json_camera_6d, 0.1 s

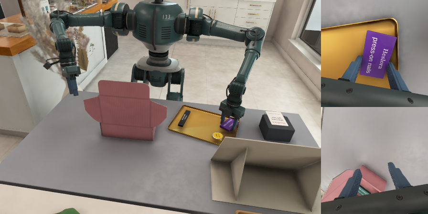R -399 -68 1039, 10 96 27, -57 -17 81, 60. L 341 89 1142, -3 82 57, 70 42 -58, 54. Base. Camera 720, 3 -83 -56
{"right": {"position": [-0.399, -0.068, 1.039], "rotation": [-0.818, 0.228, -0.528, -0.568, -0.168, 0.806], "gripper": 0.060}, "left": {"position": [0.341, 0.089, 1.142], "rotation": [0.715, -0.376, 0.590, 0.699, 0.424, -0.576], "gripper": 0.054}, "base": [0.000, 0.000, 0.000]}

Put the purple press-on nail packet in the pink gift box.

{"right": {"position": [-0.399, -0.068, 1.039], "rotation": [-0.818, 0.228, -0.528, -0.568, -0.168, 0.806], "gripper": 0.060}, "left": {"position": [0.341, 0.076, 1.133], "rotation": [0.714, -0.376, 0.590, 0.699, 0.423, -0.577], "gripper": 0.052}, "base": [0.000, 0.000, 0.000]}
